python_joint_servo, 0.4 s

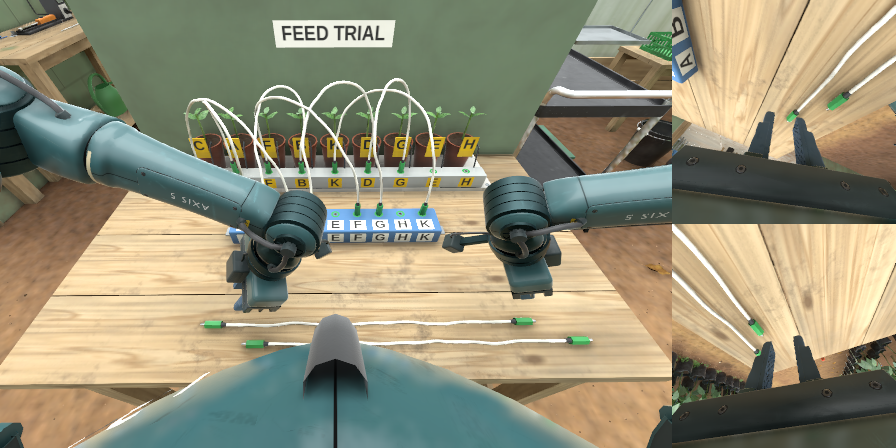R joints 107 53 -127 128 -106 94 -8, 346 -314 70, 2 -50 -87, 99 -10 8, 25. L joints 97 21 -114 120 -92 100 24, 327 154 68, 3 53 -85, -96 -21 -16, 25. Torso joints 355. Base. Head 0 48. Camera 108 1 481, 67 0 -74, 0 -100 0
right.servo_j([1.862, 0.922, -2.212, 2.238, -1.849, 1.641, -0.132])
right.gripper.move(0.025)
left.servo_j([1.698, 0.360, -1.992, 2.099, -1.603, 1.738, 0.413])
left.gripper.move(0.025)
torso.move(0.355)
base.move(0.000, 0.000, 0.000)
head.move(-0.001, 0.836)

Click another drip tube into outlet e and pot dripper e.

right.servo_j([1.743, 0.755, -2.308, 2.262, -1.908, 1.784, -0.004])
left.servo_j([1.683, 0.322, -2.174, 2.111, -1.604, 1.775, 0.246])
head.move(0.000, 0.834)
